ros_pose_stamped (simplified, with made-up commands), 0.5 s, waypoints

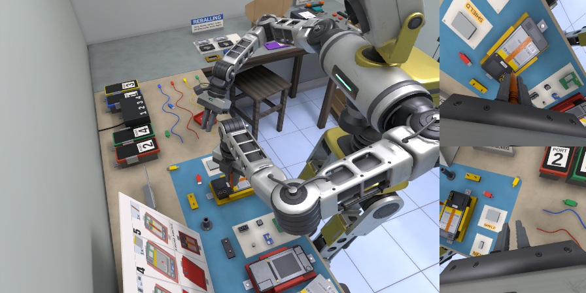R 434 -244 910, 39 31 -87, 63 -78 1, 14. L 394 -5 889, 0 0 -100, -68 73 0, 14. Base. Camera 523 553 1615, -12 -69 -71, -98 20 -3
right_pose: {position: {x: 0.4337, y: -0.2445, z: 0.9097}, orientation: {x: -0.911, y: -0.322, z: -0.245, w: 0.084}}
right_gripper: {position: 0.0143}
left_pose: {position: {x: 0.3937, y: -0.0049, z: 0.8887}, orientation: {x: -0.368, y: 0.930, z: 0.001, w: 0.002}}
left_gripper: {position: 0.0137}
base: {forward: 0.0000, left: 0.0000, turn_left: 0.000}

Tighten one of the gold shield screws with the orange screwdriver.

right_pose: {position: {x: 0.4341, y: -0.2446, z: 0.9094}, orientation: {x: -0.911, y: -0.322, z: -0.245, w: 0.084}}
left_pose: {position: {x: 0.3940, y: -0.0049, z: 0.8857}, orientation: {x: 0.179, y: 0.984, z: 0.001, w: -0.001}}
left_gripper: {position: 0.0000}
